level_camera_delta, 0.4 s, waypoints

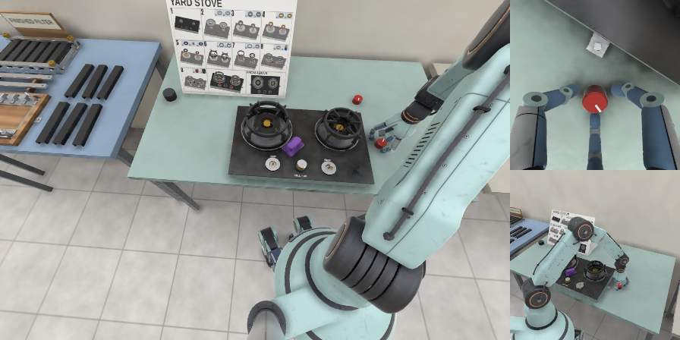R 509 644 410, 0 100 0, 10 0 100, 56, tips 0 -35 147, 31 18 147, -31 18 147. Base. Head -17 66. Camera 664, 0 91 41, 100 0 0

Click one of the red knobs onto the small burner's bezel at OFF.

R500500500500500500476t500512500i489494500m510494500 B500500500 E499499
